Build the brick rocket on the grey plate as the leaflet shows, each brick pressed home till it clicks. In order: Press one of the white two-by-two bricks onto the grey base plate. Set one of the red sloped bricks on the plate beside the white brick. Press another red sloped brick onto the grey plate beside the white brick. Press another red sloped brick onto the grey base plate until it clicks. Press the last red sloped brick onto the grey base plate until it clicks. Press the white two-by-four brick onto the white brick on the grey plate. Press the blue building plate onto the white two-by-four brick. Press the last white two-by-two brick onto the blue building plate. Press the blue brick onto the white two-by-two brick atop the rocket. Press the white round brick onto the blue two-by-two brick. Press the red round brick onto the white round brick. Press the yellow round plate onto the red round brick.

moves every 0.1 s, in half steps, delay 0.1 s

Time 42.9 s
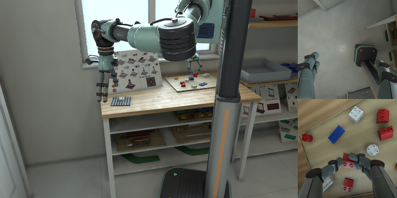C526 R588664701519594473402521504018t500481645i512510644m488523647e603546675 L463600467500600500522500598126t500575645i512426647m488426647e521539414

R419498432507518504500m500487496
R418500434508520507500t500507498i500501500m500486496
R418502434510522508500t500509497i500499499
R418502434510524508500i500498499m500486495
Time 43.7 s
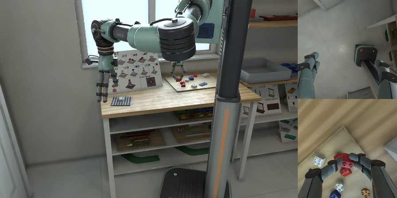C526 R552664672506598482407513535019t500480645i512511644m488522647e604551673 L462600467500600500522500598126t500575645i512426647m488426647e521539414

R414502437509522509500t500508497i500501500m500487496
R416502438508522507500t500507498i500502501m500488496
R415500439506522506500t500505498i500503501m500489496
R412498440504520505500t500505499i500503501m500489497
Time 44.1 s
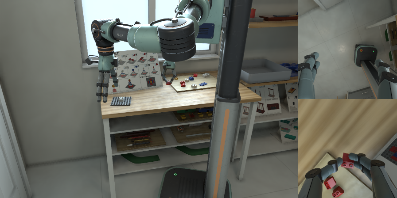C526 R535665660498599487413505549019t500481645i512511644m488523648e605572659 L463600467500600500522500598126t500575645i512426647m488426647e521539414

R412498445502520508500t500505499m500490497
R410498448500520512500t500507498i500501500m500488497
R408498452500520516500
R408498456500520521500m500489497
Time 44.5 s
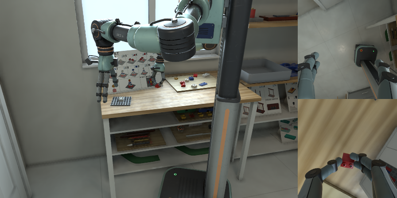C526 R512665646490599490423499564021t500479646i512514645m488522647e595591641 L462600467500600500522500598126t500575645i512426647m488426647e521539414

R407498458498522524500t500507498m500490497
R407498458496524523500t500506498
R407498458496524520500m500491497
R405500457498524517500i500501500
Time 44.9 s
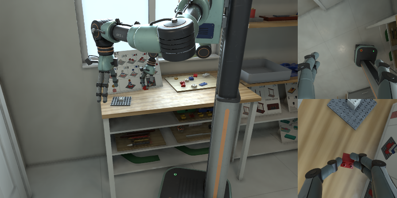C526 R491665636473596492436489576021t500479646i512514645m488522647e584600626 L462600467500600500522500598126t500575645i512426647m488426647e521539414

R408500456497524510500m500490497
R406500455496526503500
R408502456499526490500
R407504453499528481500t500508498i500499500m500489497
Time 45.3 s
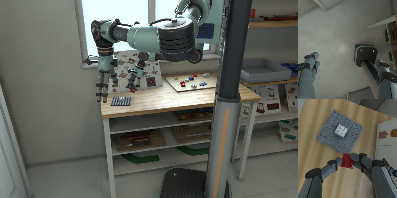C526 R470665626465594495452487587022t500479646i512515645m488522647e567603611 L462600467500600500522500598126t500575645i512426647m488426647e521539414

R413504455500526479500t500508497
R416502454501524482500
R438506464501518489500m500490497
R464508478499510497500
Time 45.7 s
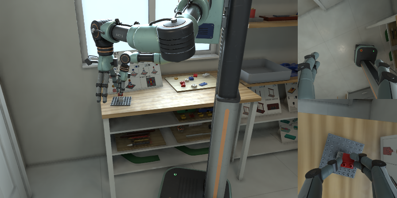C526 R452667617477597500467492594021t500480646i512514645m488522647e540598602 L462600467500600500522500598126t500575645i512426647m488426647e521539414

R482504490t500507498m500489496
R498498499500502500500
hold
R502498501t500508497i500499499m500488496
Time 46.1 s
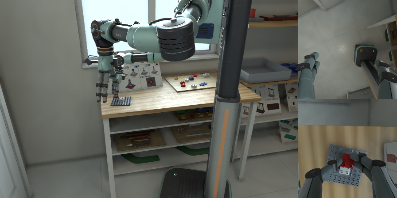C526 R445668613481598501473493596021t500480646i512514645m488522647e533595601 L462600467500600500522500598126t500575645i512426647m488426647e521539413

hold
R501504503499498502500t500509497i500499500
R500508504499496502500t500510497i500499500m500487496
R503518504i500498500m500486496
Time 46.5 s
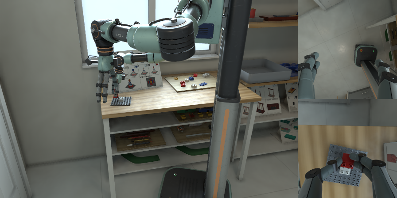C526 R445668613480598501473493596020t500480645i512513644m488522647e533595601 L462600467500600500522500598126t500575645i512426647m488426647e521539414

R504526502
R504520502i500499500m500487496
R505512503t500508497i500501500m500488496
R506508501t500507498m500489497
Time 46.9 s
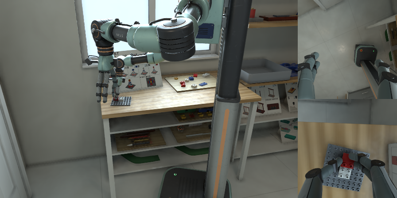C526 R445673613480598501472493596019t500480646i512511644m488522647e532594602 L462600467500600500522500598126t500575645i512426647m488426647e521539414

R504506500t500506498i500502501
Rm500490497
hold
R504502502i500501500
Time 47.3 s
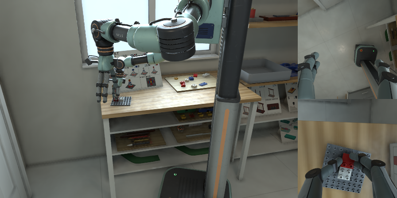C526 R445674613480598501472493596020t500480645i512513645m488522647e532594602 L462600467500600500522500598126t500575645i512426647m488426647e521539414

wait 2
R504500500t500507498m500488497
R504498500501500503500i500499499m500487496
R504500500t500508497
R504504500i500499500
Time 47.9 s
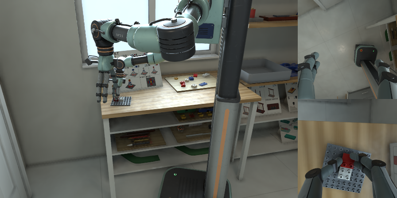C526 R445674613479598501472493596021t500480646i512513645m488522647e533595602 L462600467500600500522500598126t500575645i512426647m488426647e521539414

R502502501t500509497
Rt500509497i500499500m500486496
Rt500510497i500498500
Rt500509497
R502502501m500487496
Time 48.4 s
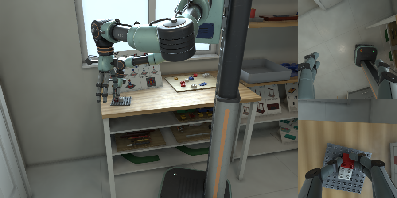C526 R445675613479598501472493596019t500480645i512511644m488522647e533595602 L462600467500600500522500598126t500575645i512426647m488426647e521539414

R502504501t500508498i500501500m500488497
R502508501t500507498
R501514503500498500500i500502500m500489497
R501518503
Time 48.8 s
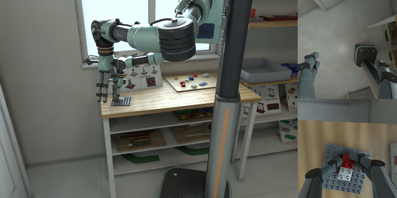C526 R445675613479598502472492596020t500480645i512512644m488522647e533595602 L463600467500600500522500598126t500575645i512426647m488426647e521539414

R501520503
R502518501t500508498i500499500m500487496
R504516502t500510497m500487497
Rt500512496i500497499m500485496
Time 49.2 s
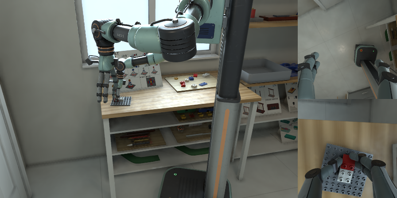C526 R445677613479598501471492595020t500481645i512512645m488523647e532594603 L463600467500600500522500598126t500575645i512426647m488426647e521539414

Ri500497499
Rt500512496
R503514504t500509497m500489497
R501506503t500503499i500501500m500496499
R502500501t500499500i500502500m500501500
R502496501t500497500i500504500m500501500
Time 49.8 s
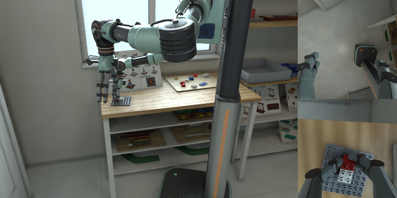C526 R445677612479598501471493595018t500481644i512510644m488524647e532594603 L463600467500600500522500598126t500575645i512426647m488426647e521540414

Rt500496500i500505500m500502500
R502494501t500496500i500505501m500504500
R502492501t500490501i500515502m500509500
Ri500515502m500506500
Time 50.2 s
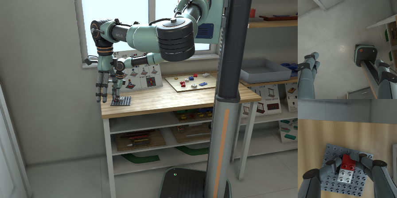C526 R445676613479598501471492595026t500477644i512514644m488526647e532594602 L462600467500600500522500598126t500575645i512426647m488426647e521539414

R502496501i500512502m500502500
Rt500497500i500507501
hold
hold
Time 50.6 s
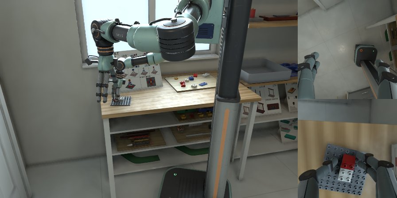C526 R445676613479598501471492595044t500469645i512529646m488532647e532594602 L462600467500600500522500598126t500575645i512426647m488426647e521539414

hold
R504498502
R505498503
hold
hold
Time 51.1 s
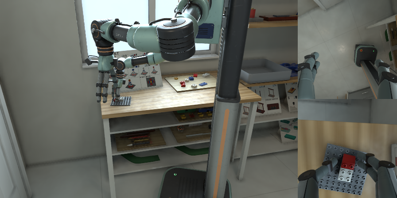C526 R445676613479598501471492595046t500468645i512531646m488531647e533594602 L462600467500600500522500598126t500575645i512426647m488426647e521539414

hold
R510478503t500493500i500507500m500506499
R523460508500498500500
R553460520501486498500m500505500
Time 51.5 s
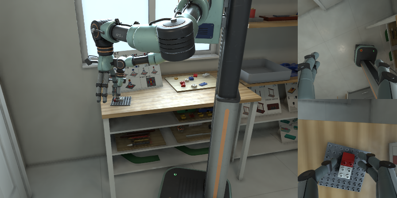C526 R446673613479598501471492595052t500465645i512534646m488534647e534595602 L462600467500600500522500598126t500575645i512426647m488426647e521539414

R580468533502476496500
R594474540502470496500
R599480548500468496500
R597486549500468496500
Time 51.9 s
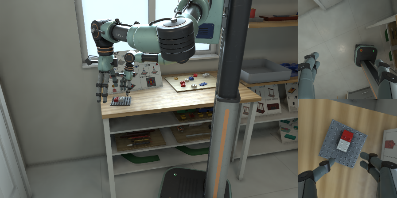C526 R463666620481598499454492588059t500461645i512537646m488537647e550601603 L462600467500600500522500598126t500575645i512426647m488426647e521539414

R593488551500468496500
R592490553500470496500
R593492556500470496500
R591492559500468496500
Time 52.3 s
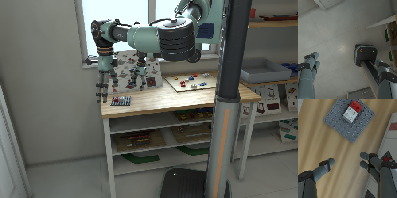C526 R484663631484599496434493575059t500461645i512537646m488537647e568603615 L462600467500600500522500598126t500575645i512426647m488426647e521539414

R588492560499468497500
R588494564499470497500
R587496566499470497500
R586496568498468499500
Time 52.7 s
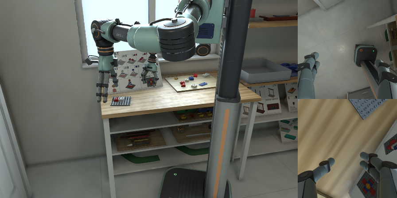C526 R502662645488599493418494557059t500461645i512537646m488537647e586597634 L462600467500600500522500598126t500575645i512426647m488426647e521539414

R585496570498468499500
R581494569498470499500
R581496572498468499500
R577498572498468499500
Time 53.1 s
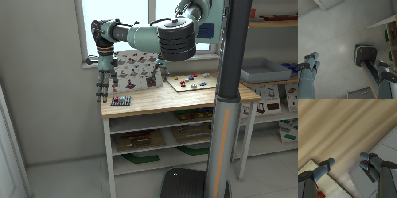C526 R521661660491599489407496536059t500461645i512537646m488537647e599579656 L462600467500600500522500598126t500575645i512426647m488426647e521539414

R576498574498470499500
R576498578497470501500
R571498578497470501500
R569498579497470501500
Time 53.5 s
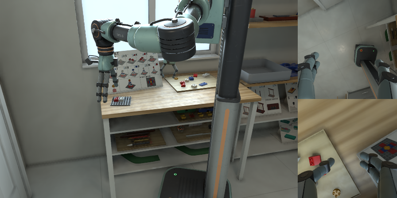C526 R537661677494599486401496513059t500461645i512537646m488537647e602556671 L462600467500600500522500598126t500575645i512426647m488426647e521539414

R568500583497468501500
R564500583497468501500
R565502586497468501500
R558504582497470501500
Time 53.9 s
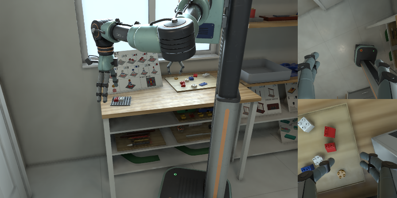C526 R551661695497598483401496490059t500461645i512537646m488537647e598545677 L462600467500600500522500598126t500575645i512426647m488426647e521539414

R549506573497474501500
R528504540499484502500
R511502513
hold
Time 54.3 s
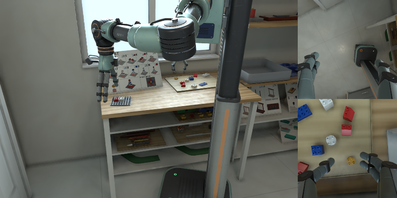C526 R559663708499598480403494475059t500461645i512537646m488537647e598552675 L463600467500600500522500598126t500575645i512426647m488426647e521539414

hold
hold
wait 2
R501498498
hold
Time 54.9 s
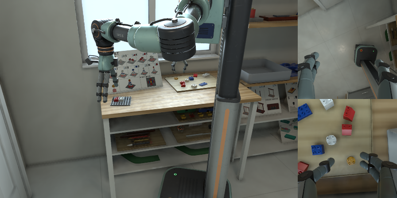C526 R559663708499598481403494475059t500461645i512537646m488537647e598552675 L462600467500600500522500598126t500575645i512426647m488426647e521539414

hold
hold
R501500498 B501497495
B504490481
R502500501 B507480464
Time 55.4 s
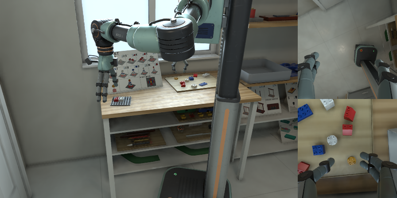C526 R561662708499598481403494476059t500461645i512537646m488537647e599552675 L461600469500600500523500597126t500575645i512426647m488426647e520539414

B509472450
B510469444
B510471446
B508478458
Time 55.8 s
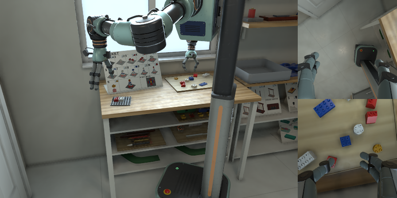C526 R585663722496598481401494491059t500461645i512537646m488537647e616552681 L451600501500600500538500593126t500575645i512426647m488426647e502539434

B505486474
hold
hold
hold
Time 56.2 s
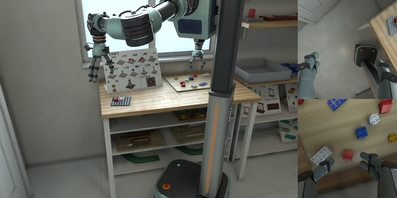C526 R596663726495598481400494497059t500461645i512537646m488537647e627551685 L448600514500600500544500590126t500575645i512426647m488426647e492539448

hold
hold
hold
hold
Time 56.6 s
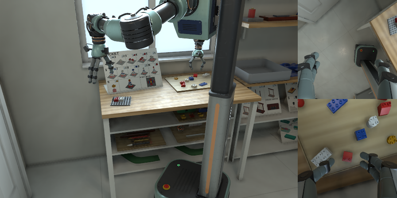C526 R596663725495598481400494497059t500461645i512537646m488537647e627552684 L448600513500600500543500590126t500575645i512426647m488426647e493539447

hold
hold
hold
R500526500500498500500t500507500i500493500m500492500
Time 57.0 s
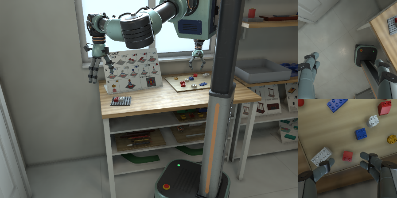C526 R596663725495598481400494497059t500461645i512537646m488537647e627552684 L448600513500600500543500590126t500575645i512426647m488426647e493539448

R498556501501496498500t500512500i500488500m500488500
R497560497t500512500i500488500m500488500
R499544498t500512500i500488500m500487500
R501524496t500502500i500499500m500498500
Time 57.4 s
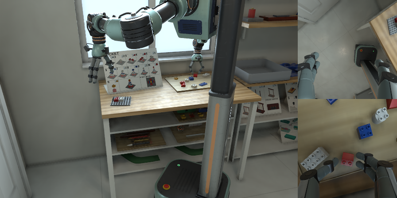C526 R595673726496598481400495495036t500473645i512526646m488526647e623565679 L448600513500600500543500590126t500575645i512426647m488426647e493539447

R501508498t500508498i500494499m500493498
Rt500500501i500495500m500496499
Rt500499500i500496500m500499500
Rt500501500i500500501m500499500
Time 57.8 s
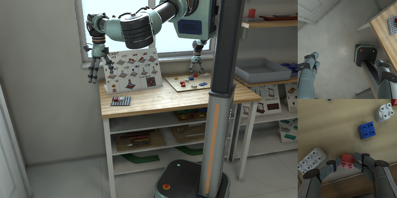C526 R595675725496598481400495495027t500477645i512520646m488522646e620569678 L448600513500600500543500590126t500575645i512426647m488426647e493539447

Rt500511496i500495498m500493498
R501494498t500519493i500489496m500487496
R499474498t500520492i500486495m500483494
R492450498t500516493i500491496m500481493
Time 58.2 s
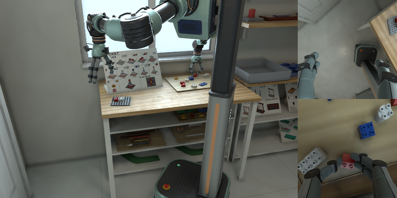C526 R595675725496598482400495495021t500480644i512515645m488523647e621568678 L448600513500600500543500590126t500575645i512426647m488426647e493539447

R469432491t500516494i500494498m500477492
R441424479t500514495m500476492
R423432464
R416446453t500513495i500500501m500478493
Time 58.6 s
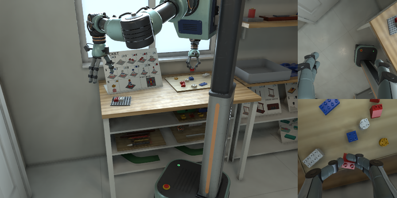C526 R586660723496598482400495495014t500483644i512505641m488524647e626553684 L448600513500600500543500590126t500575645i512426647m488426647e493539447

R414456444t500512496i500502501m500481494
R419462435t500510496i500503501m500482494
R427470427t500509497i500504501m500483495
R432476418t500508497i500503501m500484495
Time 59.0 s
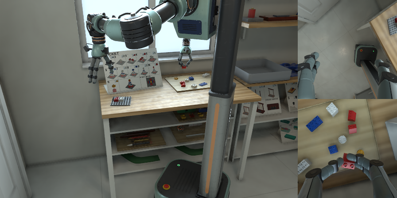C526 R568651710497598482400496495016t500483644i512507642m488524647e623543690 L447600513500600500543500590126t500575645i512426647m488426647e493539447

R438480410499500502500m500482494
R448484406
R456488398
R467492397
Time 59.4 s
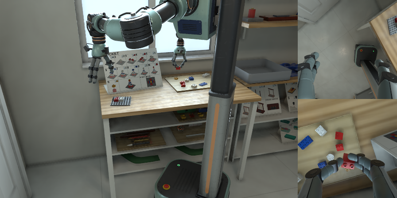C526 R555647690496598482400495495017t500482644i512509643m488524647e625550686 L448600513500600500543500590126t500575645i512426647m488426647e493539447

R479498398t500510497i500499500m500481494
R490504412
R495504445
R500500479
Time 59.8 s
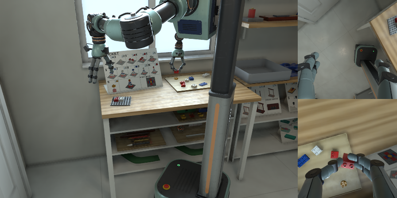C526 R550647671496598482400495495017t500481645i512509643m488523647e629567674 L448600513500600500543500590126t500575645i512426647m488426647e493539447

Rt500510497i500501501m500485496
Rt500509497i500502501
Rt500508497i500502501m500486496
Rt500506498i500503501m500486496
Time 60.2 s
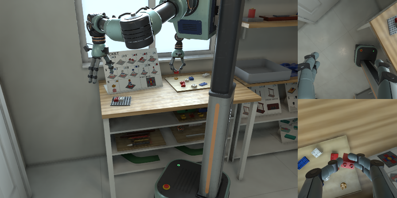C526 R550648669496598482400495495018t500481645i512509644m488523647e629569671 L448600513500600500543500590126t500575645i512426647m488426647e493539447

R504500499t500505498m500487496
Ri500502501
Rm500486496
Rt500508498
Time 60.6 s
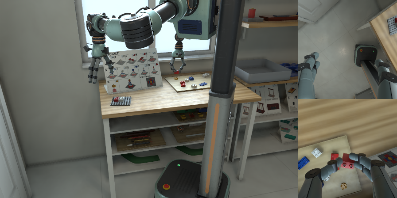C526 R550648669496598482400495495020t500480645i512512645m488523647e629569671 L448600513500600500543500590126t500575645i512426647m488426647e493539448

Rt500509497i500499499
Rm500486496
B500503500
B501511499
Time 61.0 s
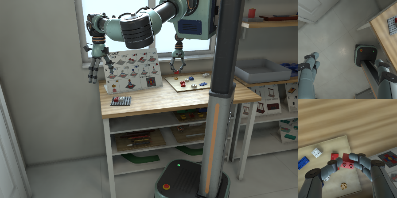C526 R550648669496598482400495495019t500480645i512511644m488522647e629569671 L448600513500600500543500590126t500575645i512426647m488426647e493539447

B503524498
B504536497
B505546497
B506554496
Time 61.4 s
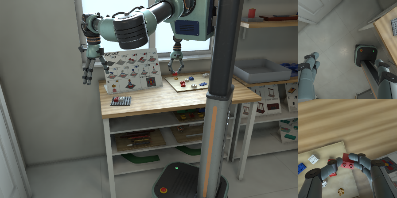C526 R545648660496598481400495496019t500480645i512511644m488522647e625569663 L441600505500600500544500590126t500575645i512426647m488426647e487539440

B507561496
B507563495
B506562495
B506560495
